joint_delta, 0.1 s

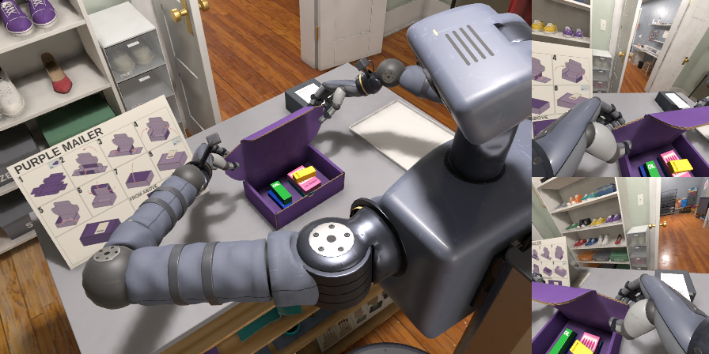R joints 45 44 -48 94 77 -42 40, 608 -117 168, -5 74 -67, 100 9 2, 29, tips 15 25 125, 21 69 126, 4 69 125, -13 69 122, -27 71 109. L joints 83 61 -105 105 58 -14 86, 584 168 172, 8 -74 -67, -100 -9 -2, 29, tips 15 -25 124, 20 -69 126, 4 -69 126, -12 -69 122, -27 -71 109. Torso joints 777. Base. Camera -218 448 988, 62 -29 -73, -50 -86 -8

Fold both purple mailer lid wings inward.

R500501500500501500500500t500500500l500500500 L500500500500500499500499t500500500i500500500l500500500 B500500500
